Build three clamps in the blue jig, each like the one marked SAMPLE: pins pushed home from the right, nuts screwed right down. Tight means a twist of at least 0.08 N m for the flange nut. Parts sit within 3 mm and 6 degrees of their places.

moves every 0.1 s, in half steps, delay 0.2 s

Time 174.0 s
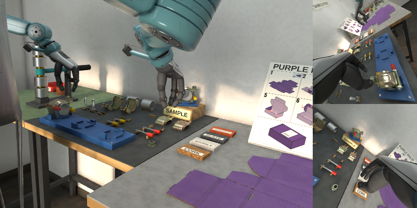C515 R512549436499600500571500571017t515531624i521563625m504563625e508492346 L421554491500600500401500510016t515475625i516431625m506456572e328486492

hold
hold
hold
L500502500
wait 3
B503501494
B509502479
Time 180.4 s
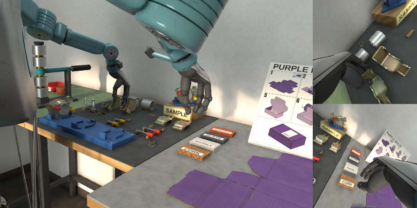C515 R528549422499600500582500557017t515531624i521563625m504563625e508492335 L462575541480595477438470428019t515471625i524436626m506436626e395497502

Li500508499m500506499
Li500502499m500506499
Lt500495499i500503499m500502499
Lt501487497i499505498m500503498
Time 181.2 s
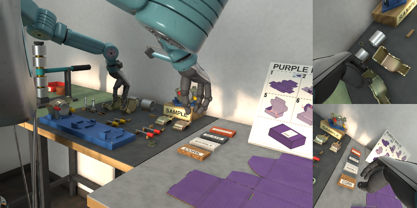C515 R528549422499600500582500557017t515531624i521563625m504563625e508492335 L462575541480595477438470428009t515468624i524445626m507444625e395497502

L501410498499502502500
L497402487498512501500
L490424460496540499500
L484452436496566499500
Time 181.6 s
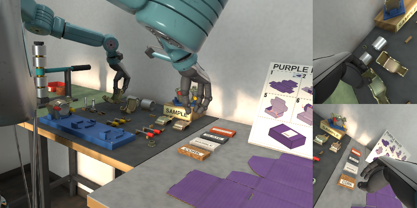C515 R529549422499600500582500557017t515531624i521563625m504563625e508492335 L462563541480595478438470428008t515468624i523445626m506445625e391492507

L481474421496580501500
L480486416494584500500
L478492416494584500500
L478492416494584498500
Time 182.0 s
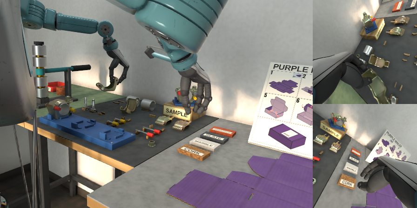C515 R528549422499600500582500557017t515531624i521563625m504563625e508492335 L459551529473595486414469459008t515468624i523445626m506445625e381488510

L478492416494584500500e489494503
L478492416494584500500e497494503
L478492416496584501500
L478492416496584501500
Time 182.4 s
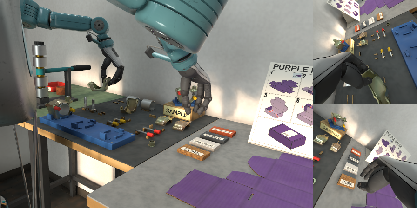C515 R528549422499600500582500557017t515531624i521563625m504563625e508492335 L454550512469595501406469517008t515468624i523445626m506445625e376488511

L476492415495584503500
L476492417497584503500
L478490416497584503500
L478490418497584503500
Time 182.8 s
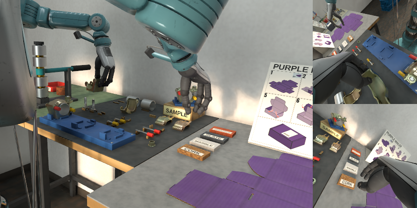C515 R528549422499600500582500557017t515531624i521563625m504563625e508492335 L450548497473595515429470563008t515468624i523445626m506445625e378488511

L476492417497584505500
L473492419498582506500e546504489
L475490419499582504500e551502486
L475494421499582504500
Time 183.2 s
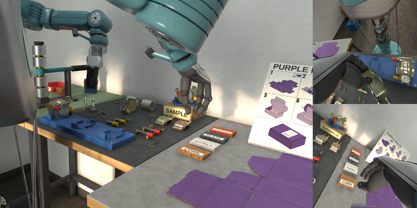C515 R528549422499600500582500557017t515531624i521563625m504563625e508492335 L445546478486595528487470595008t515468624i523445626m506445625e385490509

L476512424499578504500
L479536437499566504500
L487566462499540502500
L495582486
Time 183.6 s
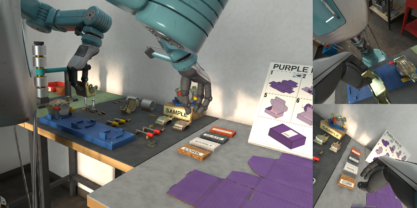C515 R528549422499600500582500557017t515531624i521563625m504563625e508492335 L440546461502595531543471585008t515468624i523445626m506445625e395492505

L499574498
L500550500500500500500
L500524500500500500500
hold
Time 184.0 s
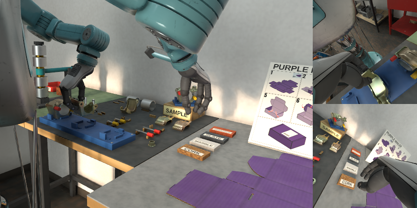C515 R528549422499600500582500557017t515531624i521563625m504563625e508492335 L439561456507595530558472576008t515468624i523445626m506445625e398499500

hold
hold
hold
L501506498504496501500
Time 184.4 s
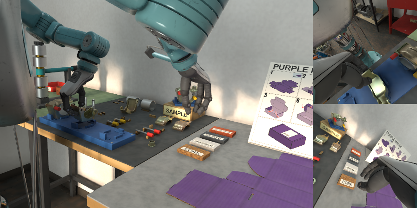C515 R528549422499600500582500557017t515531624i521563625m504563625e508492335 L439564456507595530558472576008t515468624i523445626m506445625e397500500

L499514498508494500500
L499514498506494500500
L499510498502498501500
L500510500
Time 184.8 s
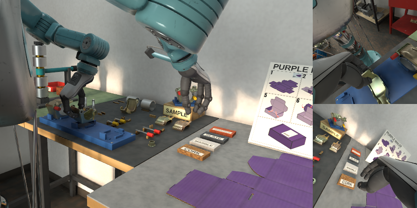C515 R528549422499600500582500557017t515531624i521563625m504563625e508492335 L438566456506594533557470577008t515468624i523445626m506445625e398501499

L500510500
hold
L501502498
L503500497
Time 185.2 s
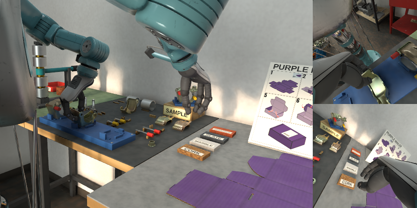C515 R528549422499600500582500557017t515531624i521563625m504563625e508492335 L438568456505594533556470577008t515468624i523445626m506445625e398502498

L505498495
L505498497
L502500501499500498500
L498502501494500492500
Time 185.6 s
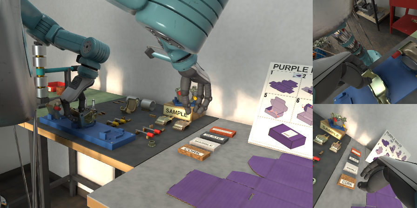C515 R528549422499600500582500557017t515531624i521563625m504563625e508492335 L439568456505594533556470577008t515468624i523445626m506445625e399502498

L495502505491500487500
L493502504489500485500
L493502504491500485500
L495504503
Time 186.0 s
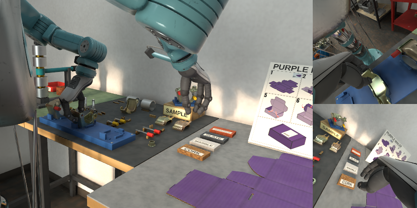C515 R528549422499600500582500557017t515531624i521563625m504563625e508492335 L439569456509595530555470578008t515468624i523445626m506445625e395502499

Lm499507497
L500502500501500502500
L500502500
hold
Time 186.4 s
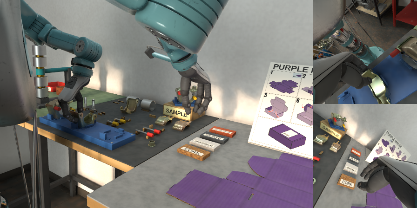C515 R528549422499600500582500557017t515531624i521563625m504563625e508492335 L438570457515595526553470579008t515468624i523445626m506445625e391502501

hold
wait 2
L500500500t501490497i499505498m500503498
Lt500499500i500501500m500501500
Lt500501500i500499500m500499500
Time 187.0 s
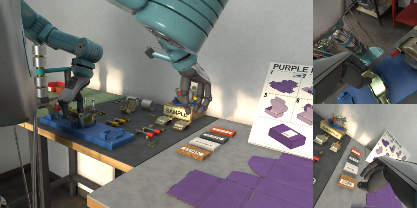C515 R528549422499600500582500557017t515531624i521563625m504563625e508492335 L438570457515595527553470579008t515468624i523446626m506445625e391502501

Lt500501500i500499500m500499500
Lt500501500i500498500m500498500
Lt500502500i500497500m500497500
Lt500505500i500489500m500491500
Li500491499
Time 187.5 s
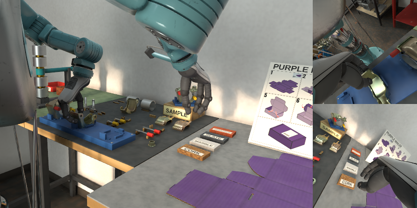C515 R528549422499600500582500557017t515531624i521563625m504563625e508492335 L438570457515595527553470579012t515470624i523443626m506443625e391502501

Lt501501500i500494499m500495500
Lt501498500i500499500
L497488497
L494466490t500498500i500501500
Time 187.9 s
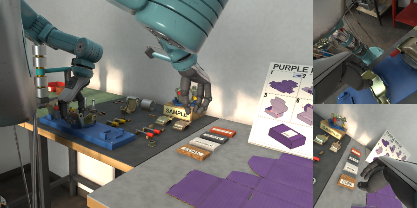C515 R528549422499600500582500557017t515531624i521563625m504563625e508492335 L438570457515595527553470579025t515475624i523434625m506435625e391502501

L497448489498494499500
L502440492498484499500
L512448501494464498500
L526466513491440496500
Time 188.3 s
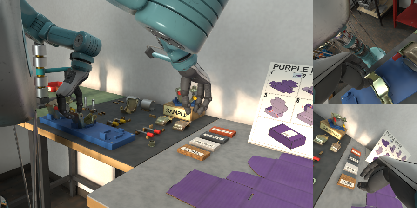C515 R528549422499600500582500557017t515531624i521563625m504563625e508492335 L437564455515595527551470580022t515472624i523435625m506435625e391500502

L533482517487424493500e463490515
L536486520486420492500
L536486520486418492500
L536486520487418493500
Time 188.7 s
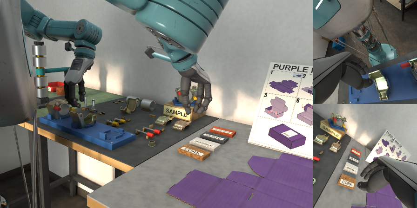C515 R528549422499600500582500557017t515531624i521563625m504563625e508492335 L442556457507597525516474595022t515472625i523435625m506435625e386498505

L534486519488418491500
L534486519488418491500
L534486519487418493500
L534486519486420492500
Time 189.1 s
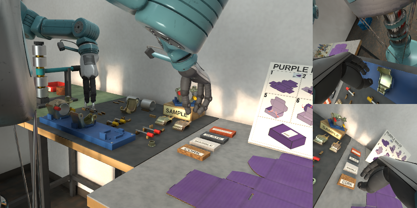C515 R528549422499600500582500557017t515531624i521563625m504563625e508492335 L449553461500598518457484589022t515472625i523435625m506435625e378498506

L532488519486420492500
L530488518487422493500
L527488515489432493500
L522492512493448494500
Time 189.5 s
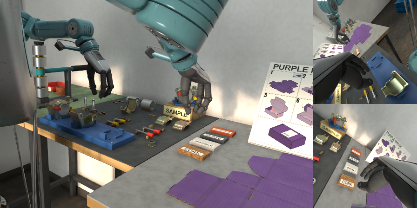C515 R528549422499600500582500557017t515531624i521563625m504563625e508492335 L455550464498600508418493557022t515472624i523435625m506435625e372500505

L514496508495468497500
hold
L500500500500496500500
hold
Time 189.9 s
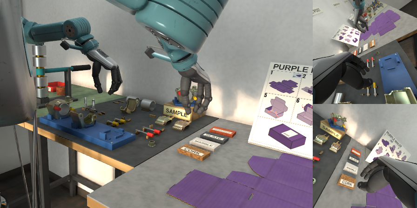C515 R528549422499600500582500557017t515531624i521563625m504563625e508492335 L461548467500600500401500514022t515472624i523435625m506435625e371505502

hold
hold
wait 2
L498500499
hold
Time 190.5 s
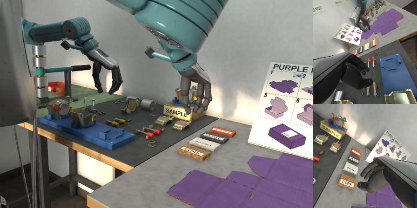C515 R528549422499600500582500557017t515531624i521563625m504563625e508492335 L461548467500600500401500512022t515472624i523435625m506435625e372505502

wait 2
B499500504
B498502517
B495504533
B493506548
B492507558
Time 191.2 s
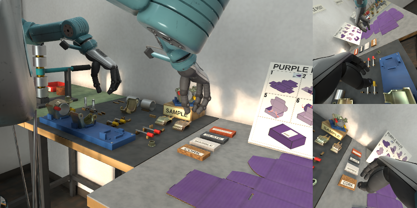C515 R527549425499600500581500558017t515531624i521563625m504563625e508492337 L459548468500600500401500510022t515472624i523435625m506435625e368505501

B491507563
B490507563
B491507558
B493505547
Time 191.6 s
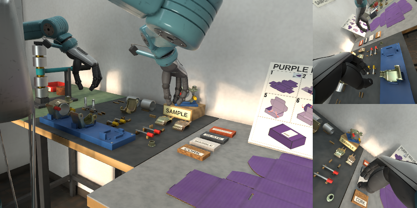C515 R514549447499600500570501571017t515531624i521563625m504563625e510492357 L439548478500600500400500493022t515472624i523435625m506435625e345505495

B496503533
B498502516
hold
hold
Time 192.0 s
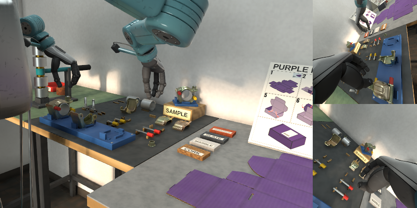C515 R500548463499600500559500580017t515531624i521563625m504563625e509492374 L421548483500600500402500479022t515472624i523435625m506435625e325505486

hold
hold
hold
hold
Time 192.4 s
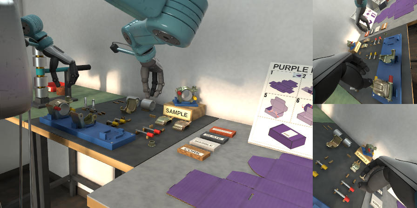C515 R499549464499600500558500581017t515531624i521563625m504563625e509492375 L420548483500600500403500478022t515472624i523435625m506435625e324505486

Lt500502500i500496501m500501499
Lt500512502i499485503m499512490
Lt500526502i496474502m499521473
Lt500532499i495468498m500518463
Lt500529497i493474496m501508463
Lt500518496m501503478
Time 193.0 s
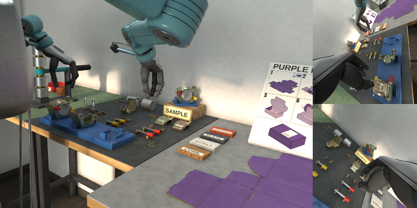C515 R499549464499600500558500581017t515531624i521563625m504563625e509492375 L420548483500600500403500478029t515478626i523426628m505442619e324505486

hold
Lm500501495
hold
hold
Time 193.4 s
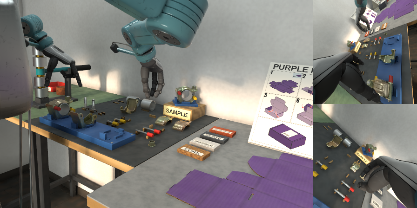C515 R499549464499600500558500581017t515531624i521563625m504563625e509492375 L420548483500600500403500478070t515511623i516395624m506457578e324505486

hold
L512508524t500489502i499511502
L524516550t500483502i499516502
L537524574t500484501i500515501
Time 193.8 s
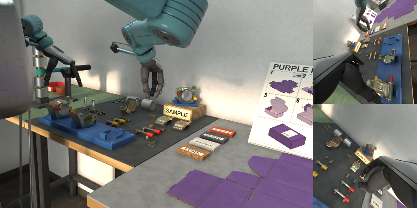C515 R499549464499600500558500581017t515531624i521563625m504563625e509492375 L420548484500600500402500478070t515512623i516395624m506457575e324505486

L543528588t500488500i500511500
L548530595t500489500i500510500
L548532595t500487500i500511500
L544532592t500487500i500511500
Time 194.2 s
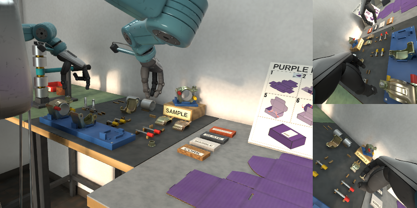C515 R499549464499600500558500581017t515531624i521563625m504563625e509492375 L428554500500600500402500478043t515493624i515414626m506457575e331505488

L541532583t500490500i500512500
L527538555t500491500i500512500
L512540524t500492500i500507500
L502528507t500497500i500505500
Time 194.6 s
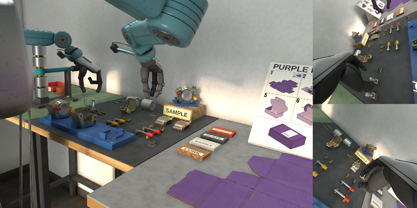C515 R499549464499600500558500581017t515531624i521563625m504563625e509492375 L437560518500600500403500478022t515479625i515427626m506457575e345504490

Lt500501500
L500502500500500500500t501497499i501506499m500500499
Lt500498500i500501500
Li500499500
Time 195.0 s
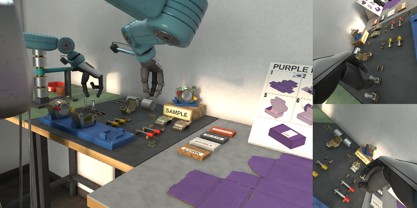C515 R499549464499600500558500581017t515531624i521563625m504563625e509492375 L438565520500600500402500478015t515475625i515434626m506457575e349505489

L500508500500502500500m500499500
L500524500500506500500
L500534500500508500500
L500534500
